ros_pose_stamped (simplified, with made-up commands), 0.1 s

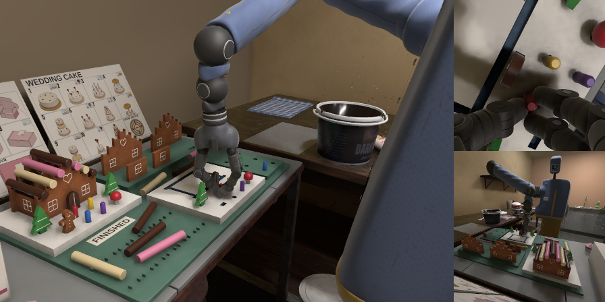R 581 -95 55, -6 -9 -99, -82 -57 10, 0, tips 0 -13 176, 15 13 178, -15 5 176. Camera 13 620 503, 57 -74 -36, -78 -62 4
pose: {position: {x: 0.5807, y: -0.0949, z: 0.0549}, orientation: {x: 0.885, y: -0.462, z: -0.005, w: 0.053}}
gripper: {position: 0.0000}
thumb: {thumb_x: 0.0000, thumb_y: -0.0130, thumb_z: 0.1757}
index: {index_x: 0.0152, index_y: 0.0127, index_z: 0.1781}
middle: {middle_x: -0.0152, middle_y: 0.0051, middle_z: 0.1757}

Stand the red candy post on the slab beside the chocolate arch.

pose: {position: {x: 0.5807, y: -0.0948, z: 0.0557}, orientation: {x: 0.885, y: -0.462, z: -0.005, w: 0.053}}
thumb: {thumb_x: 0.0000, thumb_y: -0.0120, thumb_z: 0.1757}
index: {index_x: 0.0152, index_y: 0.0117, index_z: 0.1781}
middle: {middle_x: -0.0152, middle_y: 0.0056, middle_z: 0.1755}
